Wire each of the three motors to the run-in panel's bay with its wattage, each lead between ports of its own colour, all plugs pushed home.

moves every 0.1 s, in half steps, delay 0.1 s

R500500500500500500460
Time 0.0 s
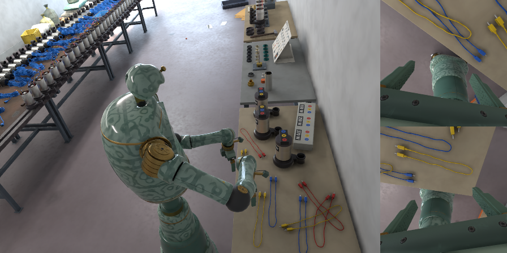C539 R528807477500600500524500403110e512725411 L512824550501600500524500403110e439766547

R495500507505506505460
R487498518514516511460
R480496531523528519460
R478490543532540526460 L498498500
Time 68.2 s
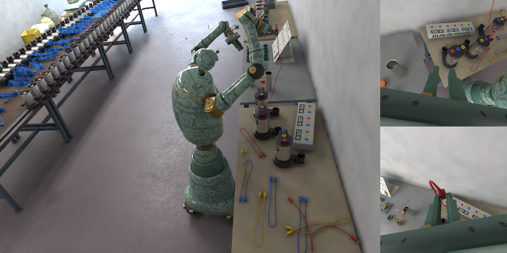C539 R600687671576557530537500407012e560709605 L559749765550572452431500428019e474754798

hold
hold
hold
hold
R522500502501500496500
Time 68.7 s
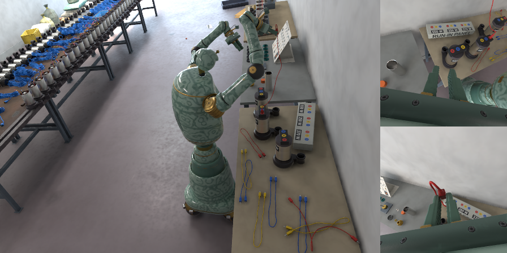C539 R600687671576558530537500407012e560709606 L559749765550572452431500428019e474754798

R548502505504500491500
R578506506506500487500
R598512508507500483500
R614520513508498481500
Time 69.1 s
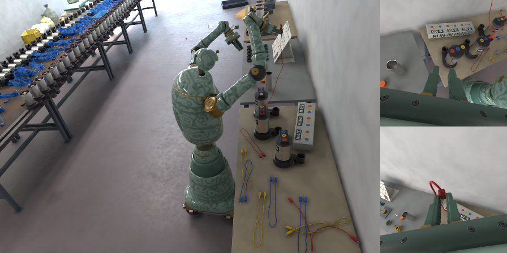C539 R612688672580552532537500407012e565717609 L559749765550572452431500428019e474754798

R619528516508498481500
R619542516506498481500
R615554517505498483500
R609566518507498485500
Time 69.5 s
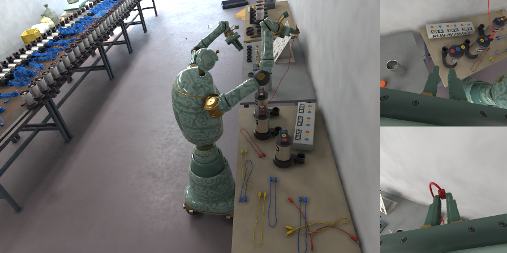C539 R637696676585540535538500408012e571728612 L559749765550572452431500427019e474754798

R603574517506500487500
R593584515504500491500
R583594513503500493500
R573604510503502494500
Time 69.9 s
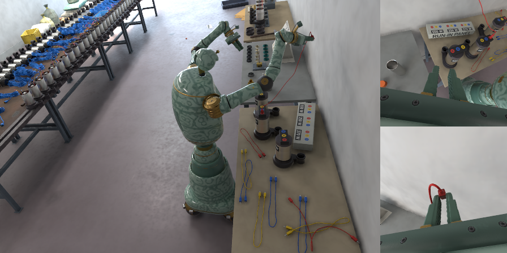C539 R657710679587533536538500408012e574737614 L559749765550572452431500427019e474754798

R564612504500504498500
R551618501500506502500
R535622498499506504500
R520626493497506506500e508560489
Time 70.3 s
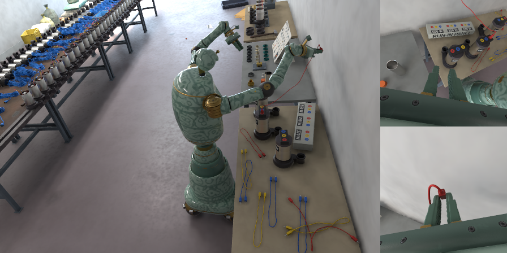C539 R671734680589532534536500407012e576749616 L559749765550572452431500428019e474754798

R508628487496508509500e505558483
R497628485496510511500e501560482
R487630483495510513500e499562484
R477628481495510515500e495562481
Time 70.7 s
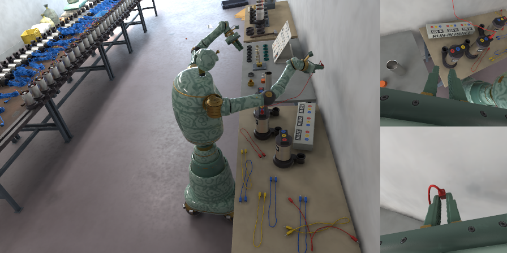C539 R674762678588538528530500405012e577762613 L559749765550572452431500428019e474754798

R471628480497510518500e493562480
R463628479496510520500e493560482
R459624478494512519500e489558484
R453622477494512521500e485556485
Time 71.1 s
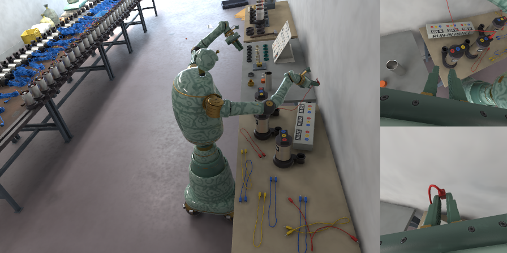C539 R668791674585550520523500403012e575776608 L559750765550572452431500428019e474754798

R449622476496512522500e482554487
R446620476498512522500e480552486
R447618478496510522500e479550490
R468608484497508518500e483538503
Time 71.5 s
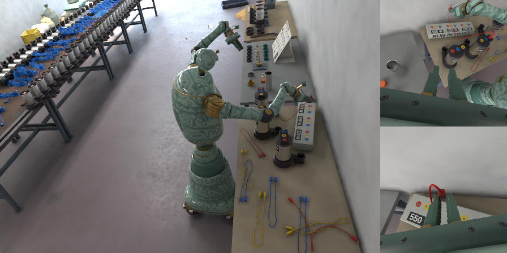C539 R657817669577563511514500401012e571788605 L559749765550572452431500428019e474754798

R494592489497506514500e488522518
R513566496500504508500e495508528
R524538500
R518516501500500500500
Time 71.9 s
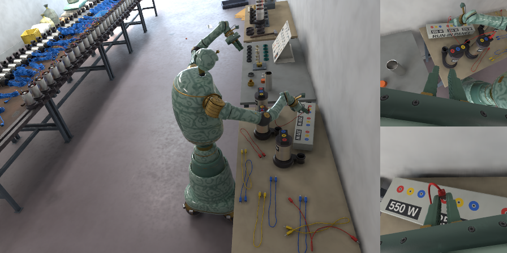C539 R655837667571570507509500400012e569793608 L559750765550572452431500428019e474754798

hold
hold
hold
R496514501
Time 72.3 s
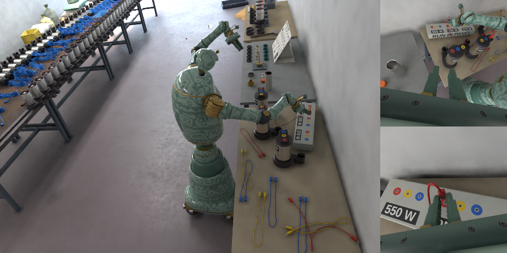C539 R657839667571571506509500400012e569793611 L559749765550572452431500428019e474754798

R495528503
R495528503
R498520502
R498516500
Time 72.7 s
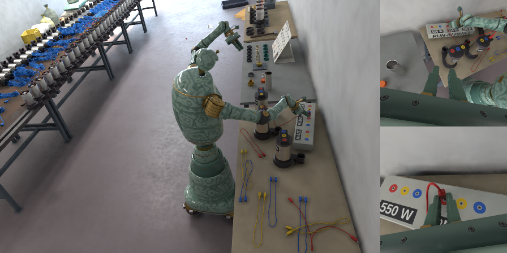C539 R656845668571570506509500400012e568795612 L559750765550572452431500428019e474754798

R498512500
R498512500
hold
hold
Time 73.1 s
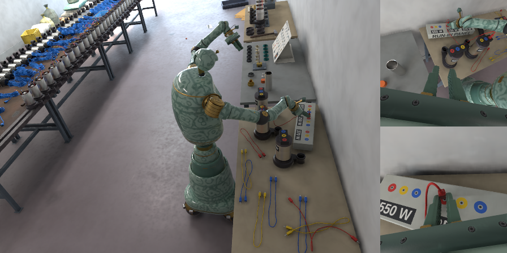C539 R656845668572569506509500400012e567795613 L558749765550572452431500428019e474754798

R500502498
R501496496
hold
hold
R498502500
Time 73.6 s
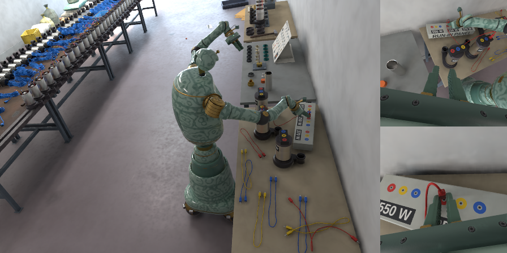C539 R657845667571571506509500400012e568795612 L559750765550572452431500428019e474754798

R500506502
R500508500
R500510500
hold
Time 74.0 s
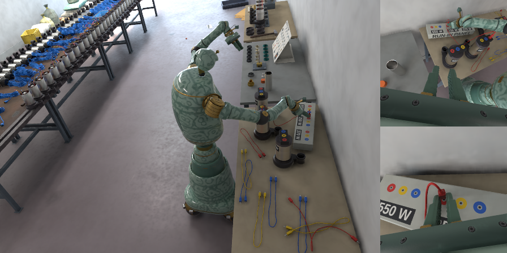C539 R657845667571570506509500400012e567795613 L558749765550572452431500428019e474754798

R500512500
hold
hold
R500502500
R502496502
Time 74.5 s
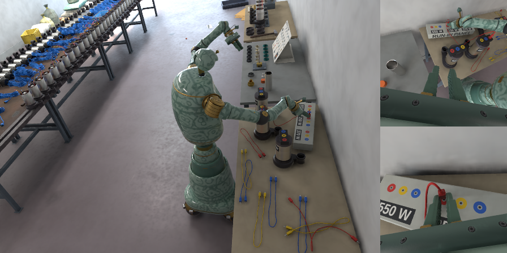C539 R657845667572570506509500400012e567795613 L558749765550572452431500428019e474754798

R502494502
R500496500
R498502500
R498508498
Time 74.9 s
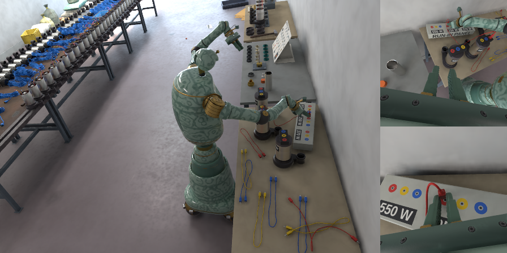C539 R657845668571570507509500400012e568795613 L558749765550572452431500428019e474754798

R500510500
R500510498
hold
hold
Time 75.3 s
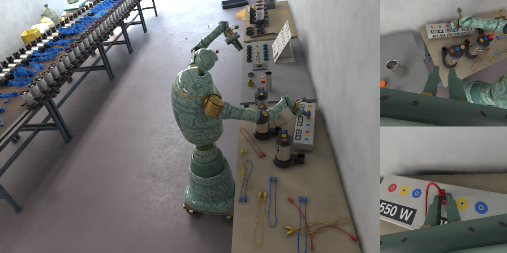C539 R657845668571570507509500400012e567795613 L558749765550572452431500428019e474754798

R496502497
R493494497
R493494497
R496496499
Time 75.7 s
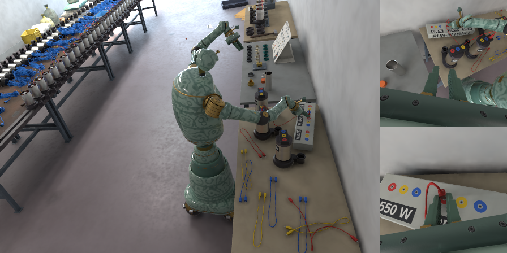C539 R656845668571570507509500400012e567795612 L559750765550572452431500428019e474754798

R498504502
R500508500
R500508500
R498506498
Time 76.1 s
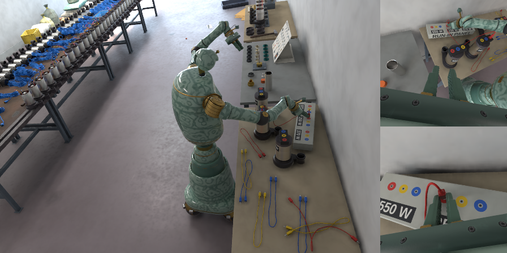C539 R656846668571570507509500400012e567796612 L559749765550572452431500428019e474754798

R498504498
hold
hold
R500508498498500510500
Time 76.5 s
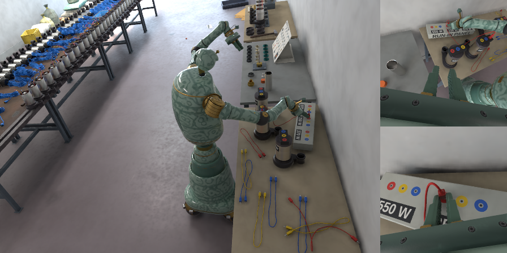C539 R656846668571570507509500400012e567796612 L559749765550572452431500428019e474754798

R502516498499500518500
R502518498499500518500
R502518498497502514500
R502522498498502512500
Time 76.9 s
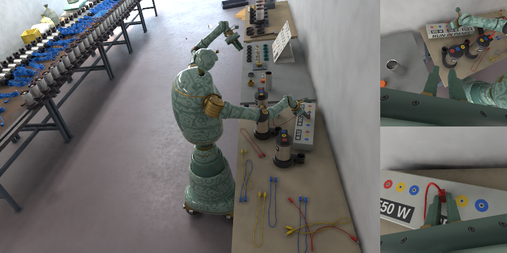C539 R656848668564576506509500400012e568793616 L558749765550572452431500428019e474754798

R502526498
R503528496503500507500
R501528496506500503500
R501520496503500496500
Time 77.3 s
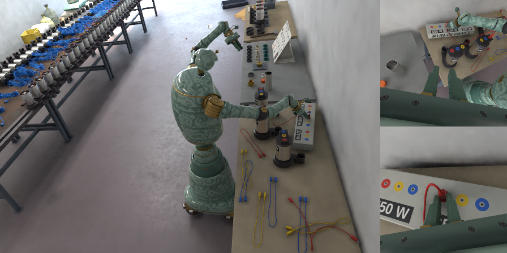C539 R656849668562578507509501400012e568792619 L558749765550572452431500428019e474754798

R502520498497500495500
R502520498492500500500
R504518499491498506500
R504518499497498507500
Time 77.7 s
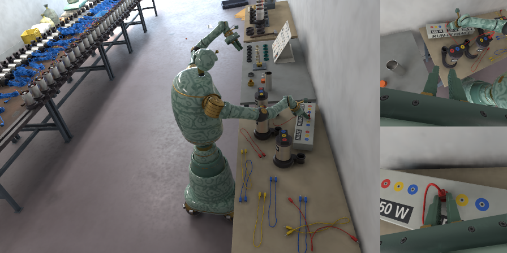C539 R656849668565576504509498400012e567793618 L558749765550572452431500428019e474754798

R502518498503500505500
R500512498504500501500
R500506498502500498500
R498500498503500496500e505500483
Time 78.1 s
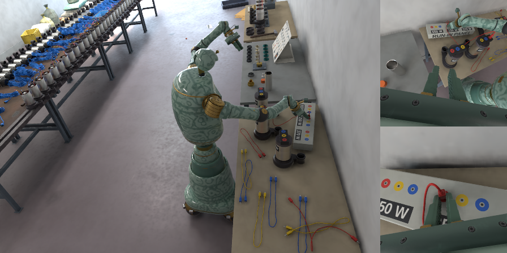C539 R656849668565576506509499400012e567794618 L558749765550572452431500428019e474754798

R498496498e503498486
R498496500500500498500e501500496
hold
hold
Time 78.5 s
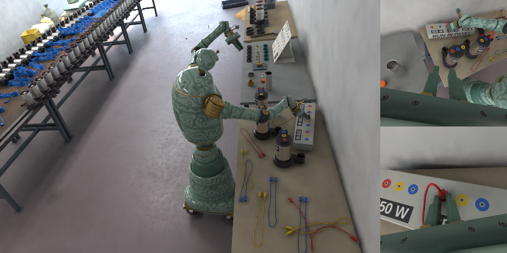C539 R656849668566575506509500400012e568794615 L559749765550572452431500428019e474754798

hold
R498496498500500500510
R498496498500500500508
hold
hold
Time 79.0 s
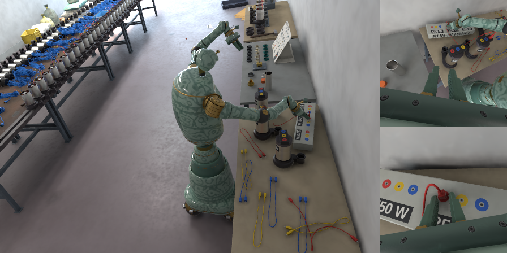C539 R656848668566575506509500400020e568794615 L559749765550572452431500428019e474754798

R490496500
R474488499
R461470493
R456450486500502502500
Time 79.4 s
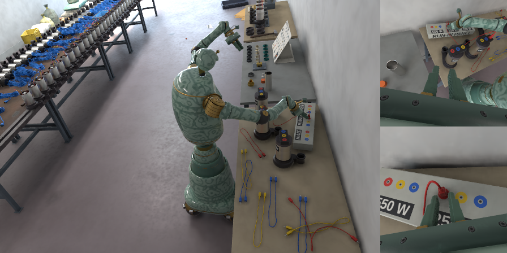C539 R653847668566575506509500400020e568795612 L559750765550572452431500428019e474754798

R468438466499512508500
R492438435499524516500
R509442410500530522500e518468471
R515446397503536527500e519460473
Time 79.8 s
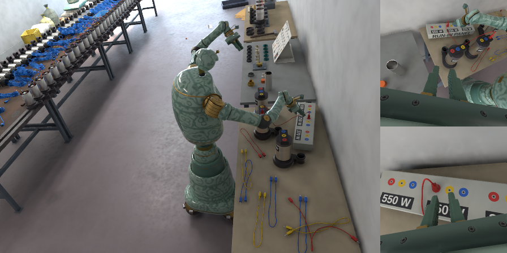C539 R647835660562578500501500400020e568795603 L558749765550572452431500428019e474754798

R516450391505538527500
R512458392505538527500
R509464398505538525500
R506472414506532521500
